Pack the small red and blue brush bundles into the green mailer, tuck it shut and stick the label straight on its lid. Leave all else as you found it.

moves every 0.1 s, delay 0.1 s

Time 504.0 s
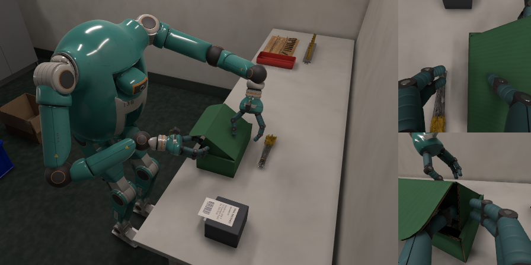C539 R503697466598520504503503400032t500473646i512523646m488523647e379694433 L546691479485587452408506540071t500548646i512460646m488460647e519652572

R477498504499499500500t500493500e480497498 Lt500501500
R474497503495497501500e480489487 Lt500500501
R476496497489493503500t500502500 Lt500499500
R481495491482489506500i500501500 Lt500498500
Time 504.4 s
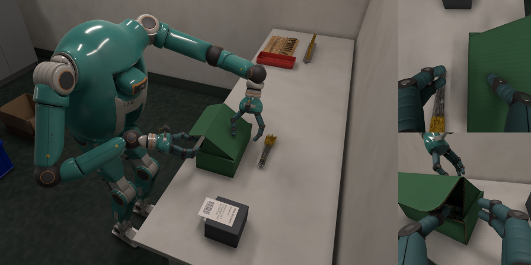C539 R492695466597522507508495400047t500467646i512530646m488531646e371689427 L546691479485587452408506540069t500546646i512460646m488460647e519652573

R485494486477486507500 Lt500498500
R488491486474485508500 Lt500498500
R491488491473484508500 Lt500498500
R494485497473484508500
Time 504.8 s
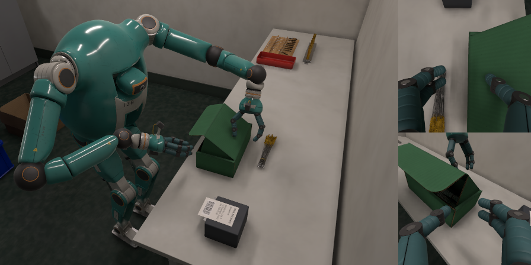C539 R487691461590539518535458416046t500468646i512531646m488531646e376664406 L546691480485587452408507540066t500543646i512460646m488460647e519652573

R497483504473485508500e534441474 Lt500499500
R499480509473484509500
R500479510473484509500 Lt500499500
R501480513474486509500
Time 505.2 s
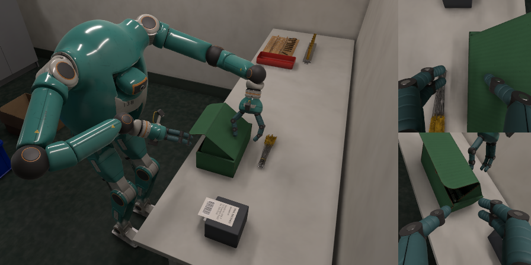C539 R486682465580557518558436449046t500468646i512531646m488531646e391641397 L546691480485587452408507540064t500541645i512460646m488460647e519652573

R504483519475489510500 L500501500
R509488529478494511500e574477516
R514494541482503512500e597476535
R518499547485510513500e604475556 Lt500501500
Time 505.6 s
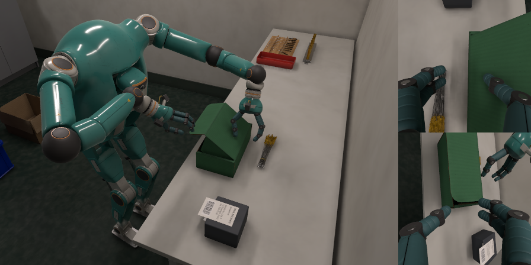C539 R489679477569572505570435470046t500468646i512531646m488531646e422630404 L546691480486587452408507540064t500541645i512460646m488460647e519653573

R521502551486513513500e596480573
R519504548487512511500e574490575
R513504538490509508500e547497560 Lt500502501
R508504523495506505500e524500538
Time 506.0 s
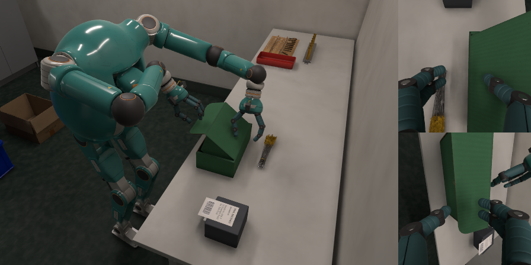C539 R497680497554581479575442469046t500468646i512531646m488531646e454624434 L546691480485586452408507540063t500540646i512460646m488460647e519653573

R504502510498503502500
Lt500503500
R500500500
Lt500504500
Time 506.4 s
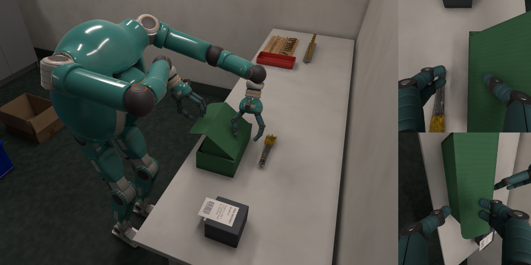C539 R497681499553582478576442469046t500468646i512531646m488531646e456624438 L546691480485587452408507540063t500540646i512460646m488460647e519652573

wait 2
R500501500 Lt500504500
hold
Lt500504500
hold
Lt500504500
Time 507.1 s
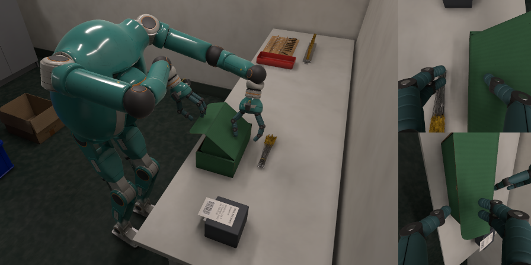C539 R497681499553582478576442469046t500468646i512531646m488531646e456624438 L546691480486587452408507540065t500542645i512460646m488460647e519652573

hold
R499501501
R498504501
R496508501 Lt500503500
R495513502
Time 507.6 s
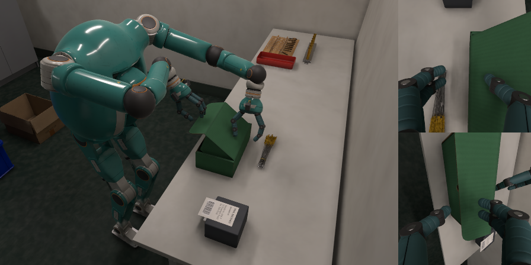C539 R496683499553582478575442469046t500468646i512531646m488531646e456626438 L546691480486587452408507540065t500542645i512460646m488460647e519652573

R496516502
R499517501500500499500 Lt500502500
R504517499499500497500
R508517497499500497500
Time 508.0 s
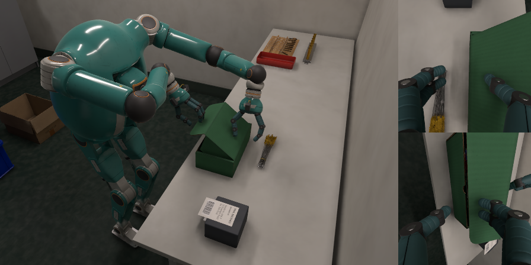C539 R496690499555580477574441469046t500468646i512531646m488531646e456631439 L546691480485587452408507540065t500542645i512460646m488460647e519652573

R511515495499500497500
R513513494499500496500
R514511494498500496500e500503501
R516509494498500497500e501501501
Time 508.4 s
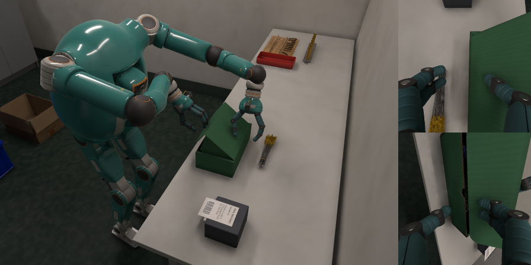C539 R502696497560576475570435471045t500468646i512530646m488530646e456633439 L546691480486587452408507540065t500542645i512460646m488460647e519653573

R515507494499500497500m500500501e500501500
R512505495m500501501
R508502497500500499500i500502501
R504501498m500502501 Lt500502501
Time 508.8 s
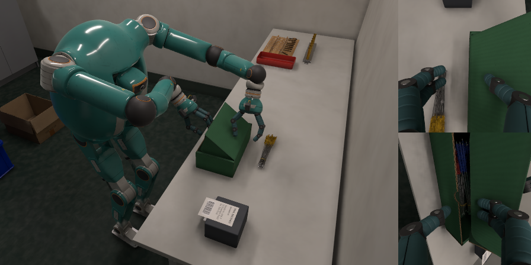C539 R506697495562574474569433471044t500468646i512530646m488529646e456634439 L546691480486587452408507540065t500542645i512460646m488460647e519653573

Rm500503501
R501501499500500500500
Ri500503501m500503501
hold
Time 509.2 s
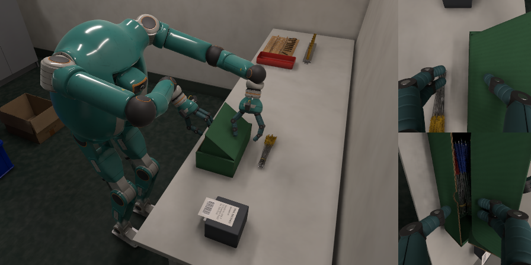C539 R506697495562574474568433471045t500468646i512530647m488530647e456634439 L546691480485587452408507540064t500541646i512460646m488460647e519652573

R501502499m500504500 L500502500
R500504500500500500500 L498504500t500502500
R499507500499500499500 L497506501
R498510501499500498500i500502500 L497508501t500503500
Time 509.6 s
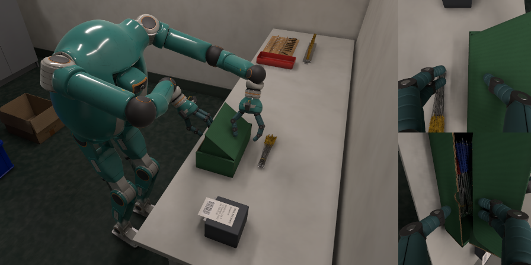C539 R505700495563573474567432472046t500468646i512531647m488531647e456635440 L545692480485586452408507540063t500540645i512460646m488460647e519653573

R498512501499501498500 L497509501
R498512501499500498500 L497510501
R499511501499500497500 L498510501t500505500
R500509500 L499510500
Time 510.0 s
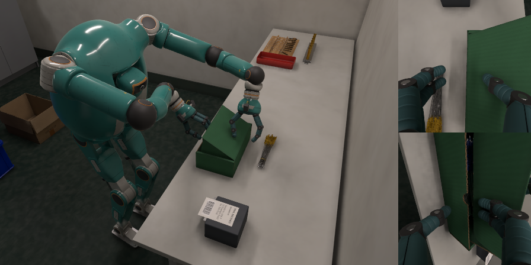C539 R504705496566570472564428473046t500468646i512531647m488531647e456640442 L544693480485586452408506540062t500539645i512460646m488460647e519654574

R501507500500500499500 L499509500t500506500
Lt500506501
Ri500502500
R502499499
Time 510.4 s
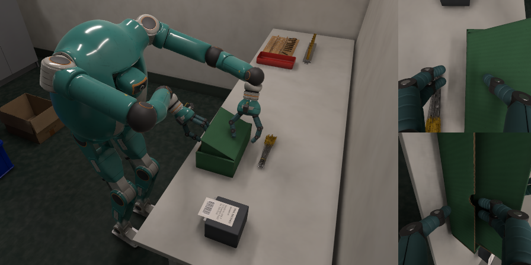C539 R504706496566569472564428473046t500468646i512531647m488531647e456641442 L544694480485586452408506540063t500540645i512460646m488460647e519654574

Lt500506501
R498497500 L499507500t500507501
R490494503501500503500e501494500 L499508500
R487489505502500505500e502491499
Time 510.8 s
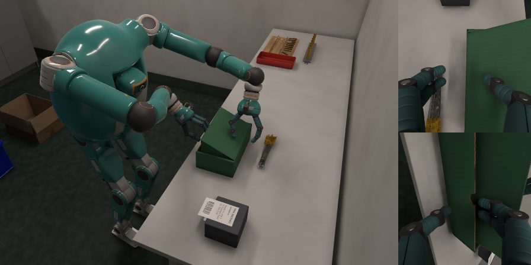C539 R502705497565570473565429473046t500468646i512531647m488531647e456641442 L544694480485586452408506540064t500541645i512460646m488460647e519654574

R491482504502500506500e501487496 L498508501t500506501
R497475501503500507500i500501500m500500501e500483493 L498508501
R504464498503500508500i500499500m500498500e500475491 L498506500
R511466495503500509500e499475490 L498506500t500505501
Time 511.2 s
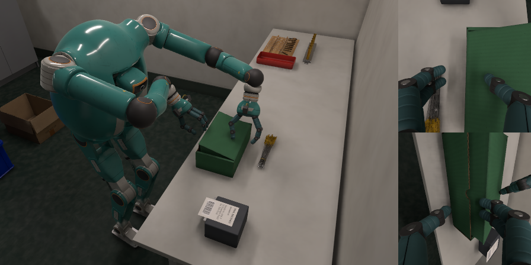C539 R500695498558578476572437470048t500468646i512532647m488532647e456633439 L544696481485586452408506540065t500542645i512460646m488460647e519655575

R520474492503500508500 L498506500
R523491491503500507500 L498506500t500504501
R519512492502500505500 L498507501
R510526496501500503500 L498507500
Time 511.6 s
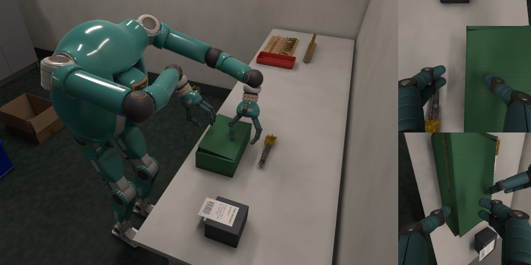C539 R509692494549585479578447468047t500468646i512532647m488531647e455629437 L544697481485586452408506540065t500542646i512460646m488460647e518656575

R500532500 L499506500t500504500
R496530502e498516503 L499506500
R497525501e499512503 L498507500
R499518501 Lt500503500
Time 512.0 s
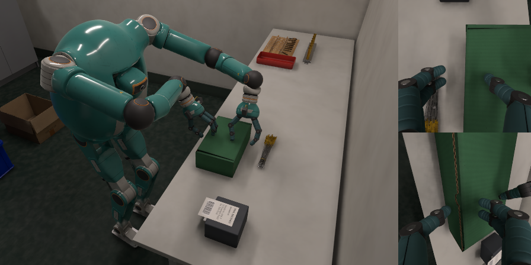C539 R508704494549585479578447468047t500468646i512532647m488531647e455636438 L543698481485586452408506540065t500542646i512460646m488460647e518656575

R499513500 L499507500
R500506500 L499505500
Lt500503500
Ri500499500
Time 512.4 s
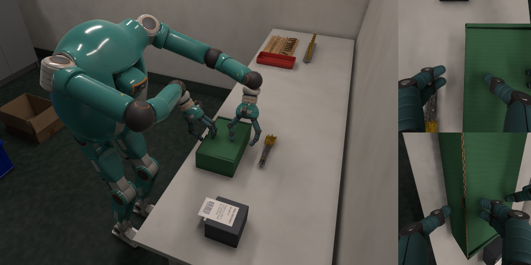C539 R507706495550584479578446468047t500468646i512533647m488532647e455638438 L543698481485586452408506540064t500541645i512460646m488460647e518656575

Ri500498500
Rm500498500
R497499495501499500500t500505500i500499500m500499500 L500502500t500494500i500508500m500508500
R491489487501498498500 L500498500t500488500i500512500m500512500
R482484473500497494500t500505500m500500499 L500492501499500498500i500512500m500512500
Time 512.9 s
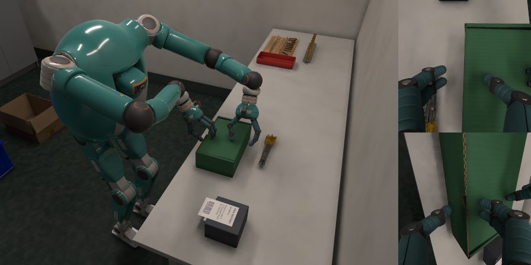C539 R506704492551584480577445468044t500471646i512532647m488532647e453637435 L543698481485587452408506540054t500537645i512466647m488466647e518656575

R472488458499496489500t500505500m500501500e467490454 L499486501498500496500t500488500i500512500m500512500
R467497447499495486500t500505500m500501500e453494446 L498486502497500494500t500488500i500512500m500512500
R470501442499494485500t500503499i500496499m500497500e441497445 L496489503497499492500t500498500i500502500m500502500
R477503440499494485500t500502500i500497500m500498500e434497450 L496492505497499491500t500493499i500505499m500505499
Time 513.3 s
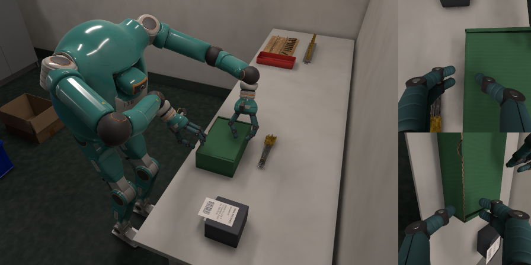C539 R493701468570569484565428476037t500477645i512530646m488531646e434635413 L542692482494586449409517539030t500524645i512477647m488478647e518655580

R486502437499495485500i500490500m500490500e430494458 L497491505496500492500t500498500i500501500m500501500
R494502436498495485500t500504500i500498500m500498500e430492468 L497491505497500493500t500494499i500505499m500505499
R498501434498495484500t500501500i500498500m500498500e432492477 L497492504497500494500t500499500i500502500m500502500e498502510
R498501433498495484500i500496500m500495500e436495484 L497495503498500496500t500497499i500502499m500502499e498504507
